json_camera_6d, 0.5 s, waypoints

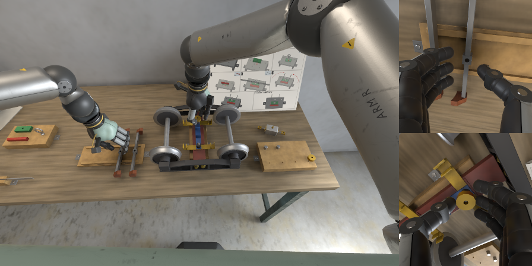R -7 -59 731, -1 58 81, 49 -70 51, 25, tips 0 -22 145, 23 19 147, 0 21 147, -23 19 147. L -310 52 719, 12 58 81, -99 11 7, 32, tips 0 25 145, 23 -24 146, 0 -24 147, -23 -24 146. Base. Head 1 54. Camera 677, 0 -58 -81
{"right": {"position": [-0.007, -0.059, 0.731], "rotation": [-0.870, -0.403, 0.283, 0.492, -0.705, 0.511], "gripper": 0.025, "thumb": [0.000, -0.022, 0.145], "index": [0.023, 0.019, 0.147], "middle": [0.000, 0.021, 0.147], "ring": [-0.023, 0.019, 0.147]}, "left": {"position": [-0.310, 0.052, 0.719], "rotation": [0.048, 0.810, -0.585, -0.992, 0.107, 0.066], "gripper": 0.032, "thumb": [0.000, 0.025, 0.145], "index": [0.023, -0.024, 0.146], "middle": [0.000, -0.024, 0.147], "ring": [-0.023, -0.024, 0.146]}, "base": [0.000, 0.000, 0.000], "head": [0.022, 0.944]}

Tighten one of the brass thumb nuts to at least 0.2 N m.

{"right": {"position": [-0.007, -0.059, 0.732], "rotation": [-0.794, -0.499, 0.347, 0.608, -0.646, 0.462], "gripper": 0.006, "thumb": [0.000, 0.000, 0.136], "index": [0.023, 0.006, 0.143], "middle": [0.000, 0.006, 0.142], "ring": [-0.023, 0.006, 0.143]}, "left": {"position": [-0.310, 0.052, 0.719], "rotation": [0.048, 0.810, -0.585, -0.992, 0.106, 0.065], "gripper": 0.032, "thumb": [0.000, 0.025, 0.145], "index": [0.023, -0.024, 0.146], "middle": [0.000, -0.024, 0.147], "ring": [-0.023, -0.024, 0.146]}, "base": [0.000, 0.000, 0.000], "head": [0.023, 0.943]}
